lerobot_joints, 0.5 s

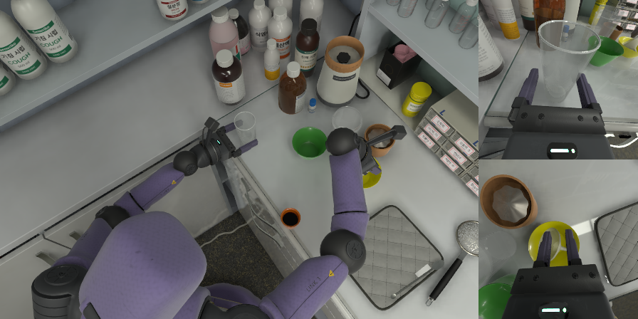R joints 74 42 -58 60 -145 92 66, 487 -373 63, 17 -52 -84, -84 -53 15, 22. L joints 48 15 -50 71 -114 14 -27, 528 -48 51, 69 -70 -18, -71 -71 0, 62. Torso joints 329. Camera 76 -211 923, 39 17 -90, 21 -97 -9
{"right_j1.pos": 74.3, "right_j2.pos": 41.7, "right_j3.pos": -58.3, "right_j4.pos": 60.2, "right_j5.pos": -145.3, "right_j6.pos": 91.8, "right_j7.pos": 65.8, "right_grip.pos": 33, "left_j1.pos": 48.0, "left_j2.pos": 14.7, "left_j3.pos": -50.4, "left_j4.pos": 71.4, "left_j5.pos": -113.6, "left_j6.pos": 13.9, "left_j7.pos": -27.1, "left_grip.pos": 91, "t1.pos": 329.2}

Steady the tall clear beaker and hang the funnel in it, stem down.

{"right_j1.pos": 73.9, "right_j2.pos": 41.6, "right_j3.pos": -58.5, "right_j4.pos": 59.6, "right_j5.pos": -145.4, "right_j6.pos": 91.1, "right_j7.pos": 65.8, "right_grip.pos": 33, "left_j1.pos": 49.5, "left_j2.pos": 13.9, "left_j3.pos": -52.0, "left_j4.pos": 69.0, "left_j5.pos": -110.5, "left_j6.pos": 12.7, "left_j7.pos": -29.2, "left_grip.pos": 85, "t1.pos": 329.2}
